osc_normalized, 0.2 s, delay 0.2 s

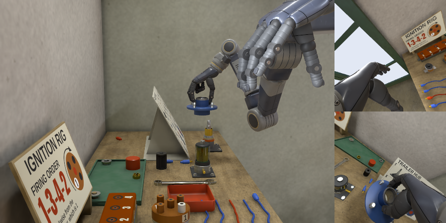R 263 -514 246, 0 0 -100, 97 -23 0, 46, tips 15 14 125, 24 76 126, 7 76 126, -10 43 56, -22 42 51. L 426 408 412, 0 0 -100, -100 0 0, 96, tips 15 12 123, 21 -106 124, 4 -106 125, -13 -107 122, -28 -104 102. Base. Camera 702 902 461, -20 -96 -17, -98 21 0

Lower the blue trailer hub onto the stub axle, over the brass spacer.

[-0.131, -0.250, -0.050, 0.000, 0.000, 0.000, 0.36, 0.000, 0.000, 0.000, 0.000, 0.000, 0.000, 0.000, 0.000, 0.000, 0.000, 0.000, 0.000, 0.000, 0.000, 0.000, 0.000, 0.000, 0.000, 0.000, 0.000, 0.000, -1.00, 0.000, 0.000, 0.000, 0.000, 0.000, 0.000, 0.000, 0.000, 0.000, 0.000, 0.000, 0.000, 0.000, 0.000, 0.000, 0.000, 0.000, 0.000]
